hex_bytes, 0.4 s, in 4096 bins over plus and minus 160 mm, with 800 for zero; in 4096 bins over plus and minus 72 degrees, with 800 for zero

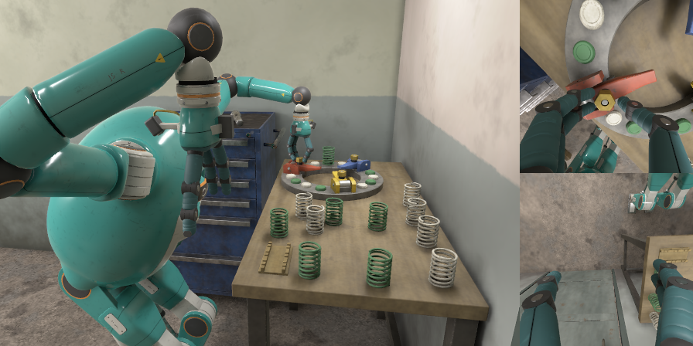R -85 218 525, 0 100 0, 17 0 98, 126, tips 0 -75 146, 12 74 147, -12 74 147. L 148 400 1404, 0 100 1, 64 1 -77, 31, tips 0 25 146, 12 -24 147, -12 -23 147. Base. Camera 1287, -1 31 95, 100 2 0

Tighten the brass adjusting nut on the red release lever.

80080080080080080000080080080080080080080080080081280B800805800253C0D800800800800800800800800800800800800
